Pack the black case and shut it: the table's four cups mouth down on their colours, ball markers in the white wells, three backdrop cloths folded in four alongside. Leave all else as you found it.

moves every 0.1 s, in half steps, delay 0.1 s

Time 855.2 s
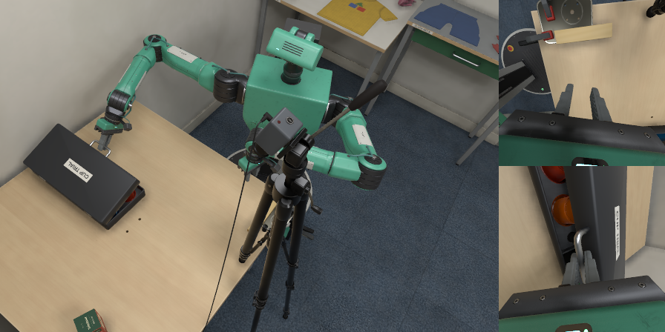C554 R382821486465578449456438435010e423781605 L531799449500600500424501436030e621742424

R509534515498500501500e510506511
R505528512e508506510
R504520509
R502508507
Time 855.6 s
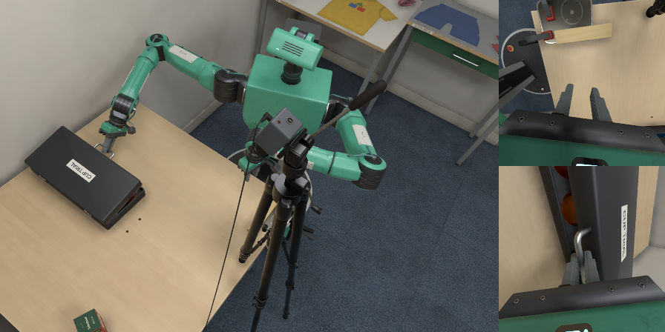C554 R383828488464577448457436436010e425782607 L531799449500600500424501435030e621742424

hold
hold
hold
R501498504
R501500504500502500500
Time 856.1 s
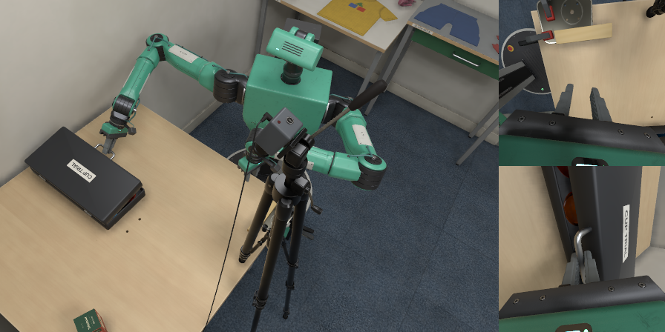C554 R383829488464577448457437436010e426782607 L531799449500600500424501435030e621742424

R502502507
R502502507
R504504507
R502504507
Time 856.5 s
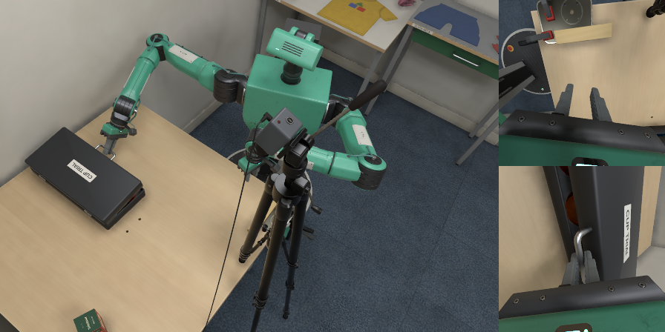C554 R383830488464577448456436436010e426782608 L531799449500600500424501435030e621742424

R501496502500500500500
R501492502
R501492502500502500500
hold
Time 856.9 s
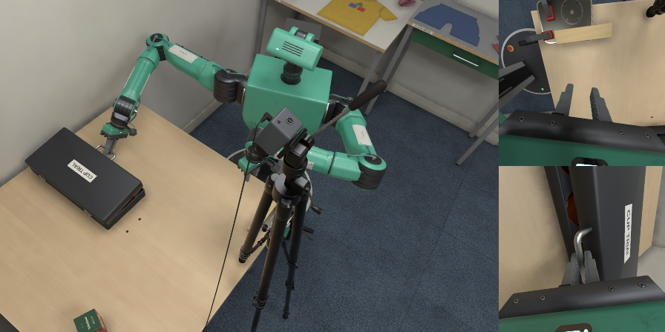C554 R383830488464577448456437436010e426782608 L531799449500600500424501436030e621742424

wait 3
R502496507
R502500507
R504502507
R504504507
R505504505
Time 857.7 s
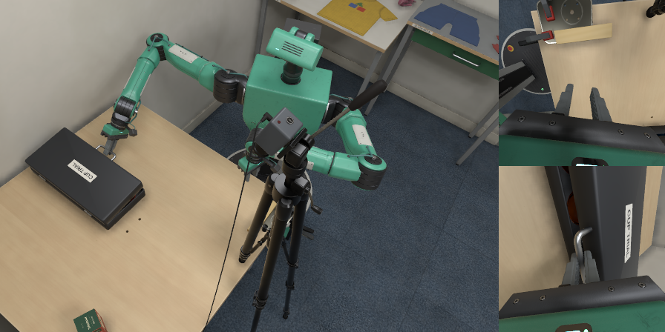C554 R383831489463577448456436436010e426782608 L531799449500600500424501435030e621742424

R505502505
R505502505
R505504505
R504504507500502500500
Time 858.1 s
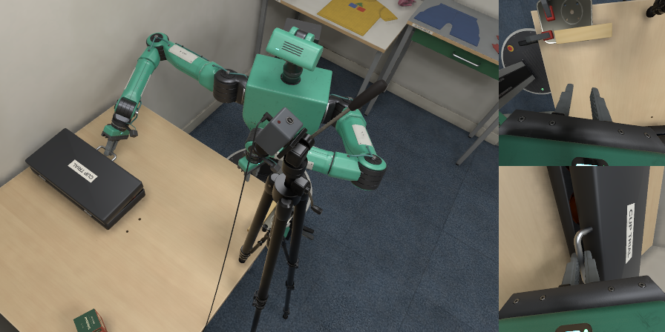C554 R384833489463577448456436437010e426782608 L531799449500600500424501436030e621742424

R504504507
R505504505
R505504505
R505504505
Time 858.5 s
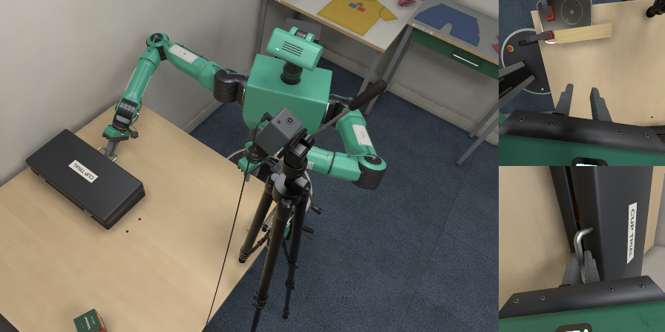C554 R384835489463577448456436437010e426782608 L531799449500600500424501435030e621742424

R505504505
R505504505
R505504505
R505504505498502500500
